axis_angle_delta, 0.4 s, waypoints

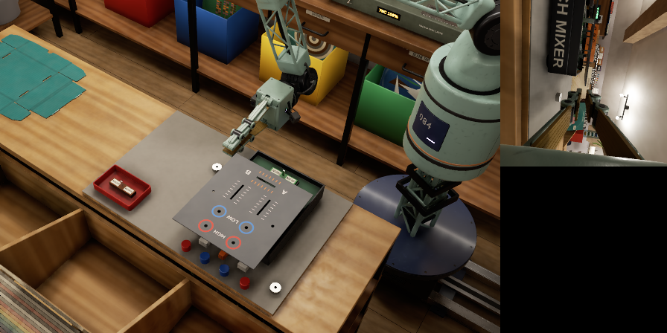R 759 -124 88, 91 42 -2, 2 1 100, 12. Base. Camera 1253 761 1154, -35 -56 -75, -87 49 4

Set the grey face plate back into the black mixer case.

position: 0.7 4.1 0.0; rotation: 0.44 0.32 0.84 0.1
base: 0.0 0.0 0.0
